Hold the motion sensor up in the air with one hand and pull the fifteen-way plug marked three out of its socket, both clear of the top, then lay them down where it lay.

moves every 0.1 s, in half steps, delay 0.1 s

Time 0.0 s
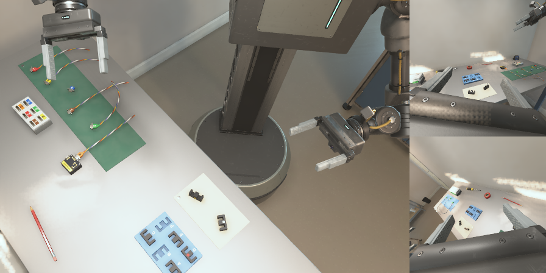C560 R447655372513550414404527501110e442600492 L577686350407507463466524591110e676724403

hold
R497502499
R485510497501504497500
R465526494504510495500e481526495
R443546493509518491500e469546490
R425568489511524487500e461562483
R414592486516528487500e454574471
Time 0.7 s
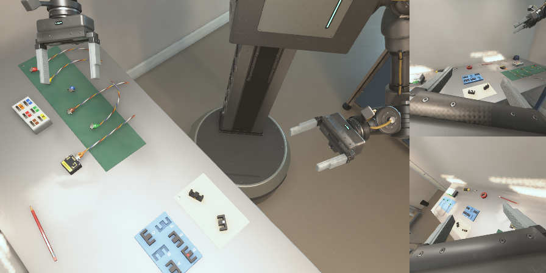C560 R439662371508552415406531510110e436609490 L577686350407507463466524591110e676724403

R412614483521530484500e449588458
R419632481527532483500e449594446
R428650483532532484500e453598428
R446656482538528486500e459594415
R464654481542524488500e467592399
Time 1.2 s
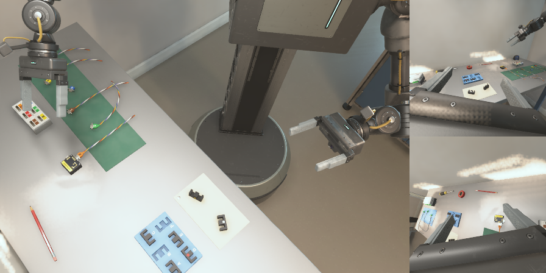C560 R418695367496570429418539542110e424633474 L577686350407507463466524591110e676724403

R480644481543520494500e476582392
R492628482543516499500e486570384
R502606483543514503500e497560385
R506584485541510507500e505548390 Le498500501
R507560487535506510500e510532398
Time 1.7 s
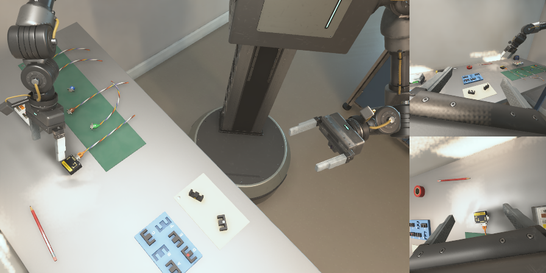C560 R415728362490591460428521566110e421650446 L577686350407507463466524591110e676724403

R503536489529504511500
R503522494524502510500
R503512496517502509500
R503506496510500506500
hold
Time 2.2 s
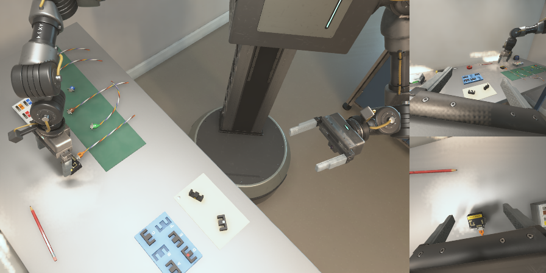C560 R415736359482596481428501570110e423653431 L577686350407507463466524591110e676725403

hold
hold
R514514501500500500470
R529528502
R528544500
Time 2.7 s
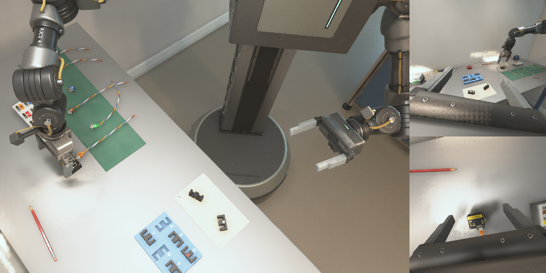C560 R417738359482597482428500569110e424655429 L577686350407507463466524591110e676725403

R518550499
R508548498
R501536497
R497518499
hold
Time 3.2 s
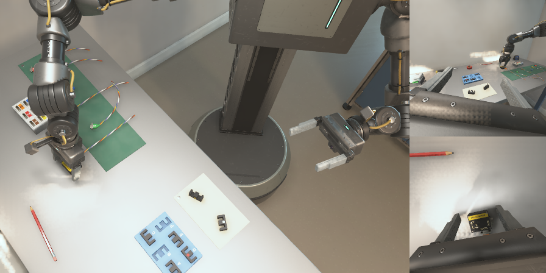C560 R420749359482597482428500569080e425658427 L577687350407507463466524591110e676725403

hold
hold
R500500500
R500500500500498500460
R500500500500498500460e499490498
R500500500500500500460e499490498
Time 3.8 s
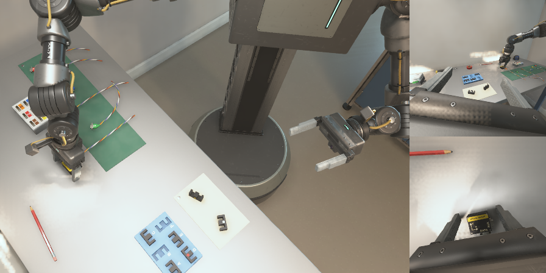C560 R420749359482597482427500569075e425658427 L577686350407507463466524591110e676725403

R502498499500500500460e500498500
R501500502500500500460
R500500500500500500490
R500500500500500500490
R500500500500500500490
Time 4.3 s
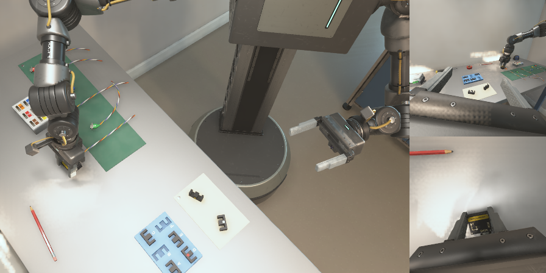C560 R420749359482597481428500569044e425658427 L577686350407507463466524591110e676725403

hold
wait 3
R500470500 L487500501500500496460
R502436499 L473500501498498492460
R503408498 L463500503499498489460
R511398499499502498500 L456502504499498487460
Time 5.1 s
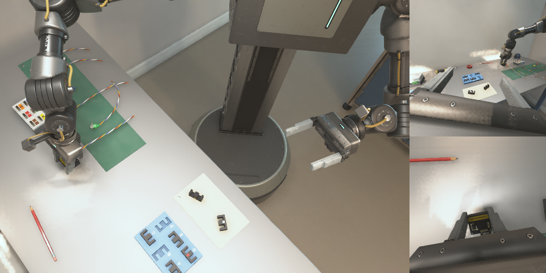C560 R421738359482597481427500569044e424654429 L572687350408511462466526590092e672724399

R528394493499506494500 L449500503498498485460
R549402489497508490500e500468491 L446502502497498483460
R573424480496512484500 L444502502497498483473
R592442476494514481500 L444502502497498483500
R606460473492516477500 L445502503499498482500
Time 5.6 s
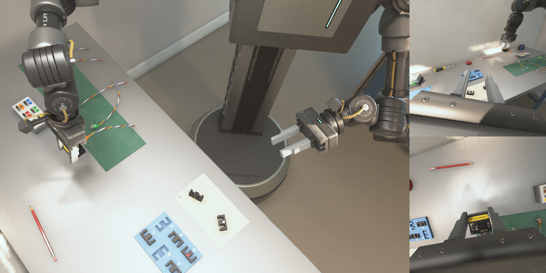C560 R435716355490597478434510575044e424648427 L558687351411523460469533589036e659718388

R612470471492518477500 L445502503499498482500
R614478471493518474500 L444502502497498483500
R614480471491518475500 L444502502497498483500
R613484473491518475500 L445502503497498483500
R615486472491518475500e516436468 L443502504498498480500e443440447
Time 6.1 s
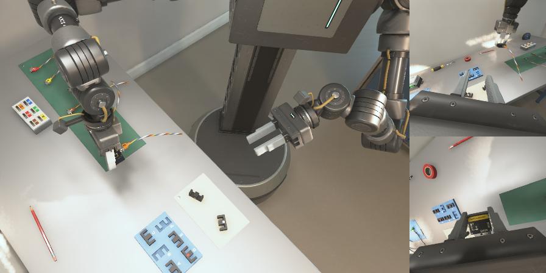C560 R463710348506595470451528583044e427648418 L543688352416535458473539588036e644708376

R616488470491516475500 L445502503498498480500e450426443
R619486470490520474500 L445502501497498483500e456422449
R621488471492520473500 L445504501497498483500e452422456
R611490472493516474500 L447508500500498484500e451426466
R597490473492514477500 L444508499499498482500e445426471
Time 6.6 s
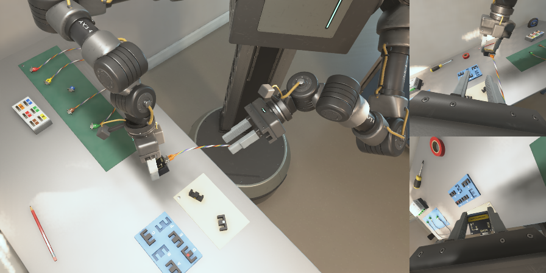C560 R492708340520590461472543586044e433640407 L529689352424547456478545587036e631689364

R581492480492512482500 L445512496497498483500e443442484
R549494489494508490500e516514475 L452516492498498488500
Re506512490 L462522489499498489500
L476524486
L488524486
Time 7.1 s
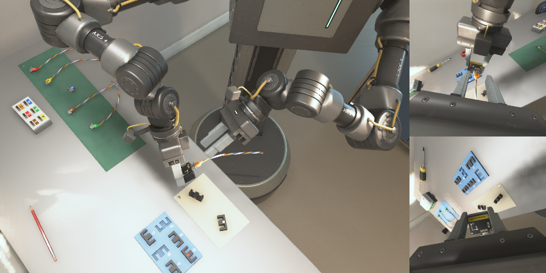C560 R503706337525587456481548585044e436642402 L517694350430555454481548586036e621682363

R500500500 L499518489
L503506496
hold
hold
hold
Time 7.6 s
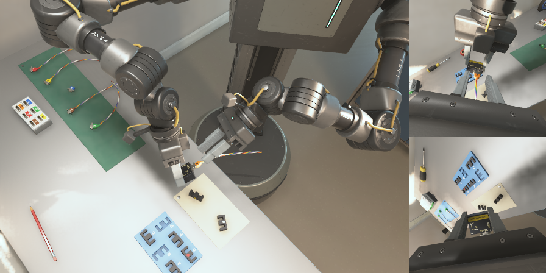C560 R503707337525587456481548585044e436642402 L517696348430555454481548586036e622683364

hold
hold
hold
L495514491500500500485
L490526483
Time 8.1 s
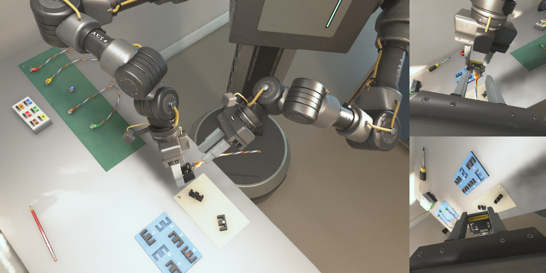C560 R503707337525587456481548585044e436642402 L516697348430555454481548586034e622684364

L488532479
L490526483
L495516491
hold
hold
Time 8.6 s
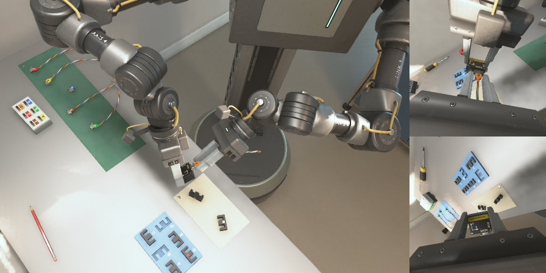C560 R503707337525587456481548585044e436642402 L514702344430555454481548586021e624686364

hold
hold
L502500499500500500479
hold
L500498500
hold
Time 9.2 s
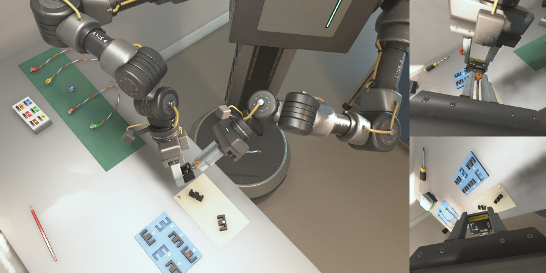C560 R503707337525587456481548585044e436642402 L514702344430555454482548586014e624686364

hold
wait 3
L504498503
L507496505502498499500
L508494507
L508494507
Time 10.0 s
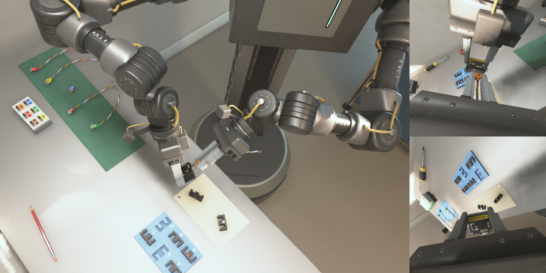C560 R504706337526586457481548586044e436642402 L515702345431556454481548586013e623686364

L507494505499500498500
hold
hold
hold
L507496505496502497500
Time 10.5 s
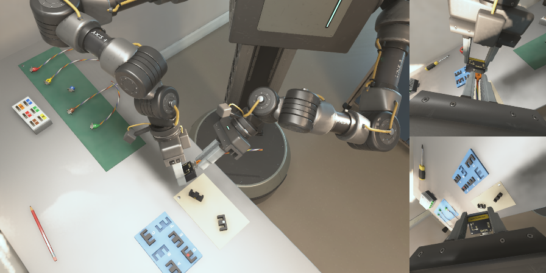C560 R504706338526586457481548585044e436642402 L515702345431556454481548586013e623685364

L507496505494504497500
L508496507503500501500
L508496507512496505500
L508494507503500501500e498506501
L507494505491504496500
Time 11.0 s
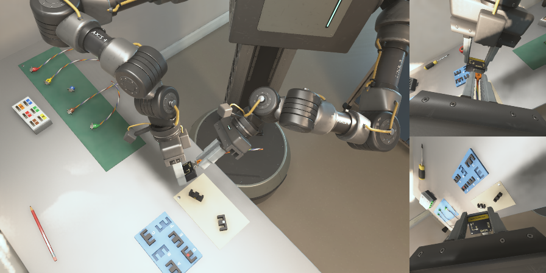C560 R504706338527586457481548585044e436642402 L516701345431556454481547586013e623686364

L508494507494502497500
L507494505503498501500
L504500503505498502500
hold
hold
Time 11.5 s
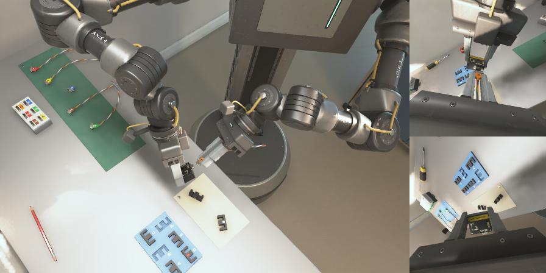C560 R503707337525587456481548585044e436642402 L517701346432557454482548586013e623686364

hold
hold
hold
R475508496501498502500
R448520493503496505500
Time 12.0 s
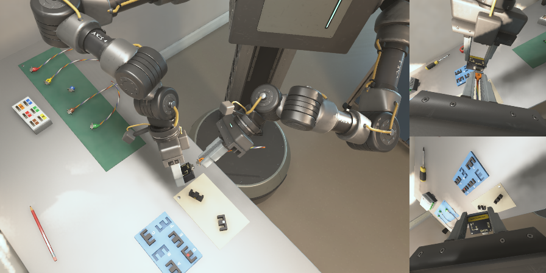C560 R502707337524587457480548585044e436642402 L517701346432557454482548586013e623686364

R420530501506492510500
R408532515506488515500e477504540
R400534526506486519500e475498546
R400532531507484521500
R403532531508484523500
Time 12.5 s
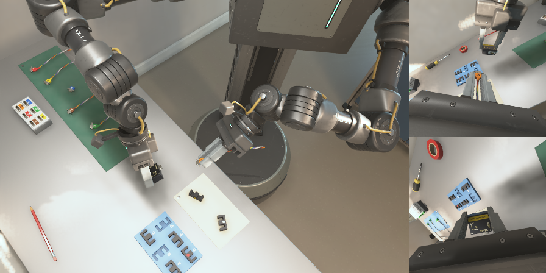C560 R478716341517592464465540585044e430644413 L517701346432557454482548586013e623686364

R400532531509482525500
R398534532509482525500
R401532532508484523500
R399532533508484523500
R401532532508482523500
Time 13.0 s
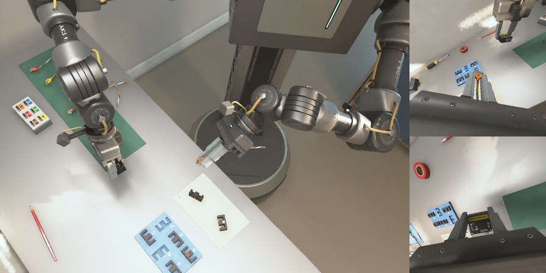C560 R452724349502596473446524580044e426646422 L517701346432557454482548586013e623686364

R403534531508482523500
R405538530508484523500
R406544529508484523500e494506515
R411550529507486521500e496506514
R429560524505488518500
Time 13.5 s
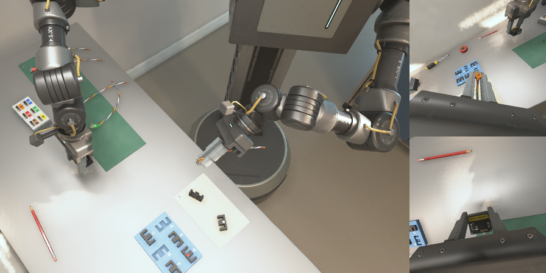C560 R427735357487597480431506572044e424648427 L517701346432557454482548586013e623686364

R451568518504490511500 L500500500
R474564507
R494548501499500503500
R503528501
hold
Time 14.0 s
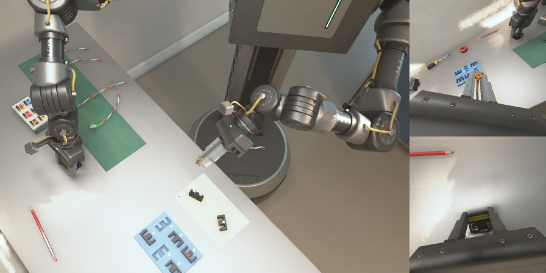C560 R421749359482597481428500569044e425652426 L517701346432557454482548586013e623686364

hold
hold
hold
hold
R499502498500498500524
hold
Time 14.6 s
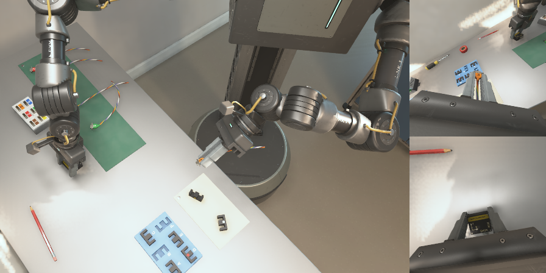C560 R421749360482597481428500569044e425653426 L517701346432557454482548586013e623686364

R500502500500500500500
hold
hold
hold
R503482501
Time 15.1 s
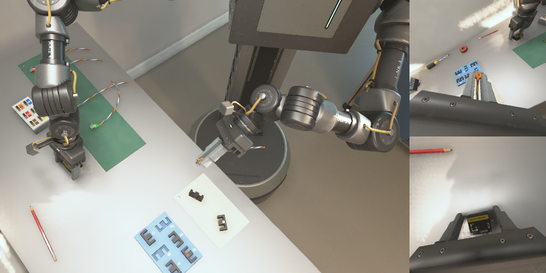C560 R421750359482597481428500569068e425653425 L517701346432557454482548586013e623686364

R504454503
R519430501498502497500
R543420499498506492500
R570422490497510486500
R586434482494514481500
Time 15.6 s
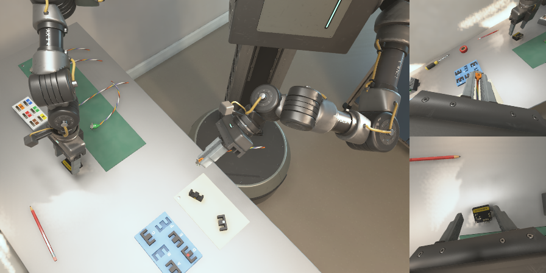C560 R427735359485597480430504571068e424648429 L517701346432557454482548586013e623686364

R597446478494516478460
R601454476494518476460e507482476 Le498500501
R605460475493518474460
R609462473493518474461
R607464474493516474500
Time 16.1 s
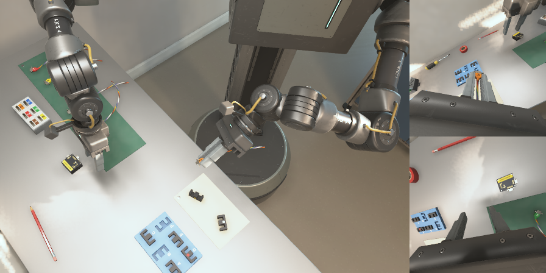C560 R452722353501597474444522580037e425644423 L517701346432557454482548586013e623686364

R606464473493516474500
R604464474493516474500
R606464473493518474500
R607462474493518474500e518488462
R607462474494516476500e519484460
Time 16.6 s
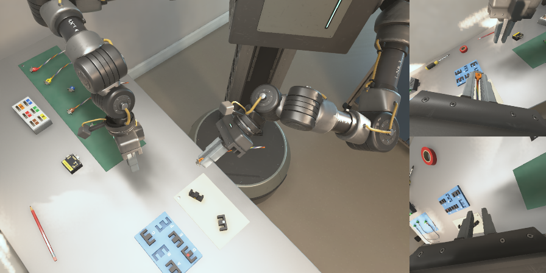C560 R479713346517592466464538585019e429643414 L517701346432557454482548586013e623686364

R606464477492516477500
R607468482493514479500
R595474493496510484500
R577482507
R561486514498502497500
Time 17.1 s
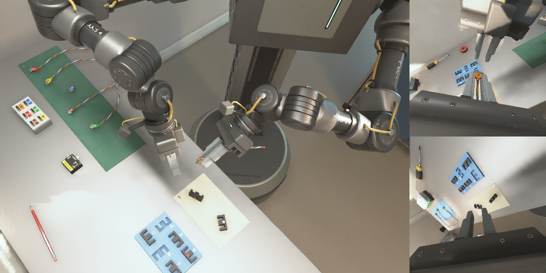C560 R505705342528587459481547586019e436640402 L517701346432557454482548586013e623686364

R542488513
R524490510
hold
hold
R501500502
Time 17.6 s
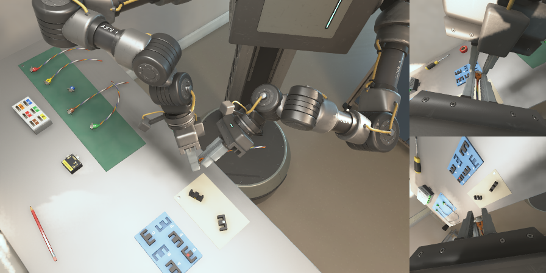C560 R513702344528586458482548586019e438639399 L517701346431557454482548586013e623686364

hold
R501498502500498500481
hold
hold
hold
R503500501
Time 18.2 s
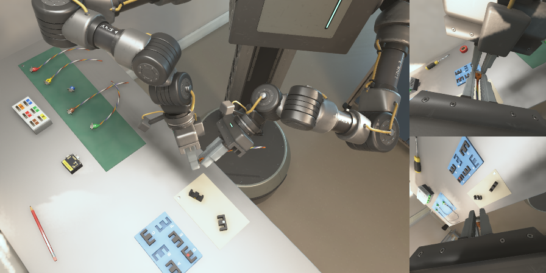C560 R513702344528586458482548586010e438639399 L517701346432557454482548586013e623686364

hold
hold
L499500498500500500521
hold
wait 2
R484506495 L505490509
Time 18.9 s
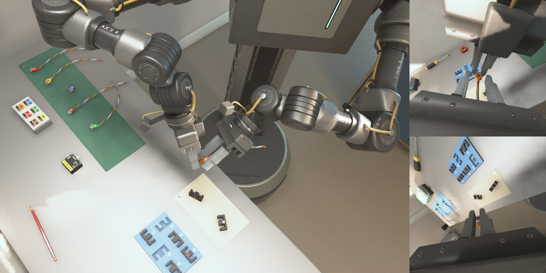C560 R513702344529586458482548586010e438639399 L517701346432557454482548586034e623686364

R459516488501500502500 L512470521
R433522494503496505500 L518452531e488458486
R413524517505490513500 L521444537e493426472
R401522540506486519500 L521446534e497408470
R401520553506482524500 L520458528e498416476
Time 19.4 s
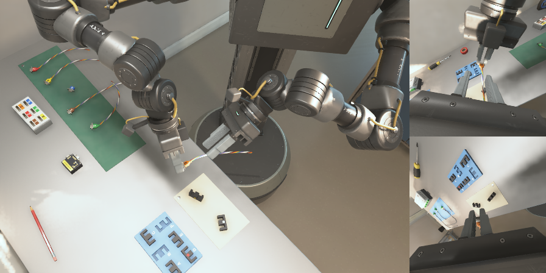C560 R498707345525589462475544586010e431642410 L521691352431556454482548586034e621673360

R405516560508480527500 L515472519e500436484
R408516565511480528500 Le499466494
R408516565511480528500
R409514567511480528500
R409514567511480528500e484494553 L500498500
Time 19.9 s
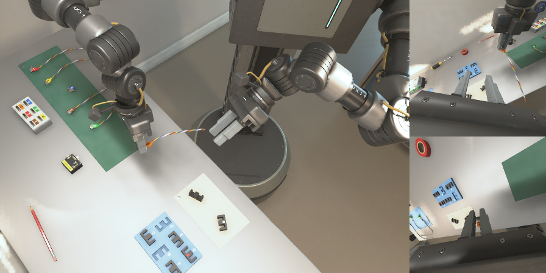C560 R473712361509596472451529582010e425642425 L523686355432557454482548586034e621665358

R409516567508480527500e485498559
R407522563508480527500e484506562
R404530558510482526500e489514554
R408540545509484525500e494512547
R413556528507486521500
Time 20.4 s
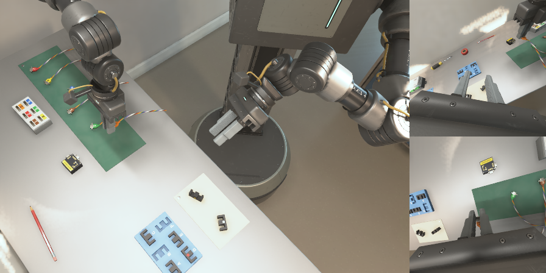C560 R449718378491598480433508573010e421644440 L523686355432557454482548586034e621665358

R428572506504490516500
R446584485
R459590468499498503500
R468590463
R475580468
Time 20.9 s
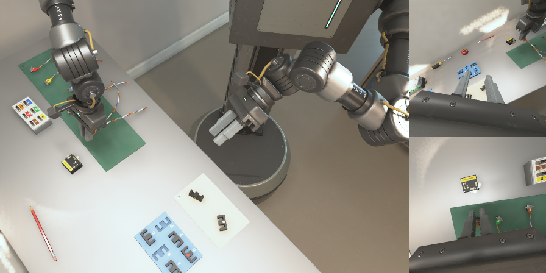C560 R433738376483597483428500569010e422648438 L523686355432557454482548586034e621665358

R483562478
R490538487
R497518495
hold
hold
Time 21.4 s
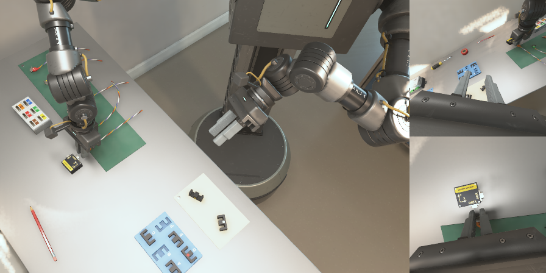C560 R430750372484597482428500569010e423650434 L523686355432557454482548586034e621665358

hold
hold
hold
R503498498
hold
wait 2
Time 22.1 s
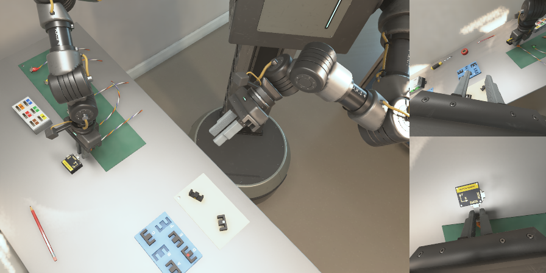C560 R430750372484597482428500569010e423650433 L523686355432557454482548586034e621665358

R500500500500500500523
hold
hold
hold
hold
hold
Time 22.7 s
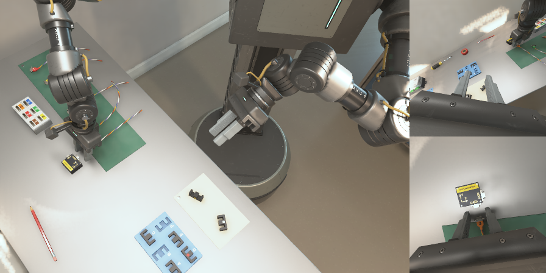C560 R430750372484597482428500569033e423650433 L523686355432557454482548586034e621665358

R501494502
R503470505499500503500
R508440507496500505500
R517416514488500511500
R523408521480500518500
R525412525476500523500
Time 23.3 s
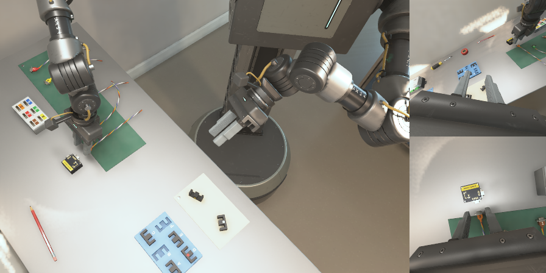C560 R432736374478595477428500569033e421648442 L523686355432557454482548586034e621665358

R521426521478500522500
R513454511485500515500
hold
hold
hold
